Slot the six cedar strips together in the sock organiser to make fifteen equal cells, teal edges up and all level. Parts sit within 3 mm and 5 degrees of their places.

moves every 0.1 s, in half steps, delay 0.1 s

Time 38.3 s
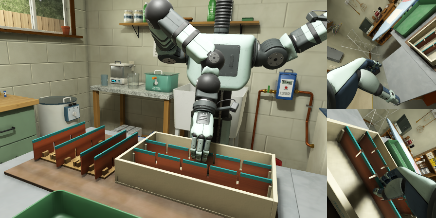C514 R528567390496600503476502403012t513527605i517552605m503551605r490550603e496471440 L614504389500600501517499598080t513510603i518411604m503411605r489410602e666457458

hold
hold
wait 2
R497478504t500498500i500502500m500503500r500503500
R497456504t500497500i500503500
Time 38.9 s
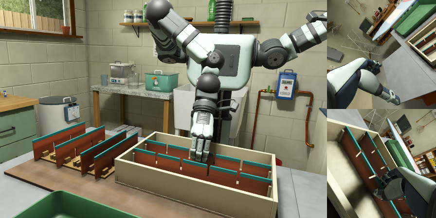C514 R528566390496600504476502403014t513526605i517553605m503552605r490553602e495470441 L614504389500600501517499598080t513510603i518411604m503411605r489410602e666457458

R495440503500498500500
R489434506500492500500
R474440507500482500500
R460458511500472500500e426482536
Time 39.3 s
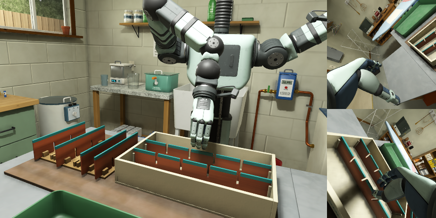C514 R527555391496600503478502402019t513523605i517556605m503555605r490556602e493463445 L614504389500600501517499598080t513510603i518411604m503411605r489410602e666457458

R451476511501466497500e416496537
R450490509501464497500e418504538
R450496509500464500500e424510537
R454498512500464500500
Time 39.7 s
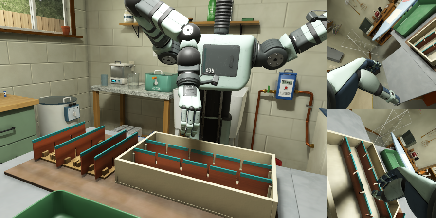C514 R516549392496600502505502400019t513523605i517556605m503555606r490556602e472461455 L614504389500600501518499598080t513510603i518411604m503411605r489410602e666458458

R454498512502464499500
R451500511501466497500
R451498511499466498500
R451498511500464500500
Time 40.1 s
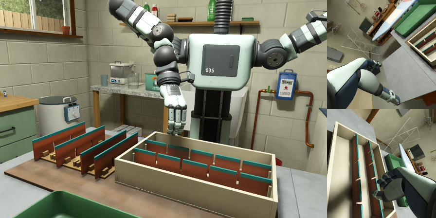C514 R508549394497600502528503404019t513523605i517556605m503555606r490556602e462464462 L614504389500600501517499598080t513510603i518411604m503411605r489410602e666458458

R453498510500464500500
R454500512499464498500
R454498512499464498500
R453498510502464499500
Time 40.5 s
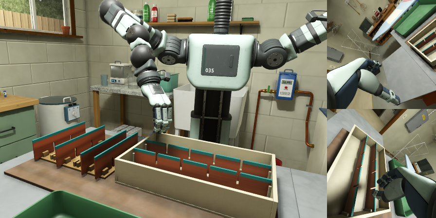C514 R496549397497600500555502417019t513523605i517556605m503555606r490556602e451468472 L614504389500600501517499598080t513510603i518411604m503411605r489410602e666458458

R453498510502464499500
R455498509499466498500
R454500512500466500500
R454500512500464500500
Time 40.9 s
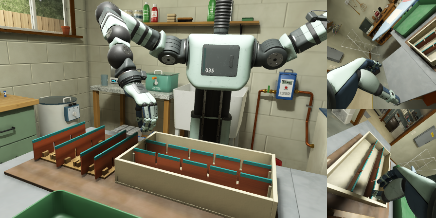C514 R487549398498600500573501432019t513523605i517556605m503555606r490556603e449469474 L614504389500600501517499598080t513510603i518411604m503411605r489410602e666458458

R456498511502464499500
R454500512502466499500
R453508510500466500500
R457520510499468498500
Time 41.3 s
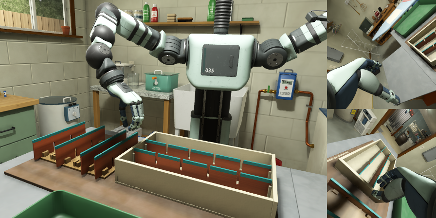C514 R477549400499600500589501454019t513523605i517556605m503555606r490556602e449470474 L614504389500600501517499598080t513510603i518411604m503411605r489410602e666458458

R470532507500476500500
R484538504500486500500
R493524504
hold
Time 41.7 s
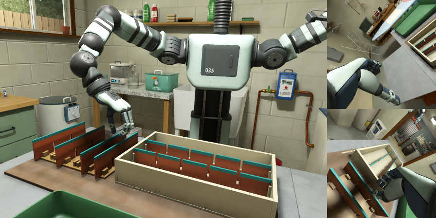C514 R470555401500600499596500471019t513523605i517556605m503555606r490556603e451473469 L614504389500600501517499598080t513510603i518411604m503411605r489410602e666458458

hold
R501498502
R501500502
R504512507502500499500
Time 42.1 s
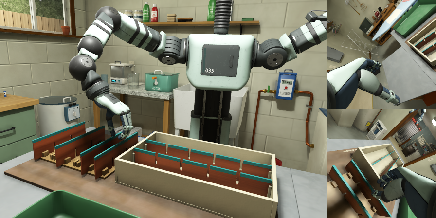C514 R470556401500600499596500471019t513523605i517556605m503555606r490556602e450474469 L614504390500600501517499598080t513510603i518411604m503411605r489410602e666458458

R507522512
R505530509
R501532506
R502530504
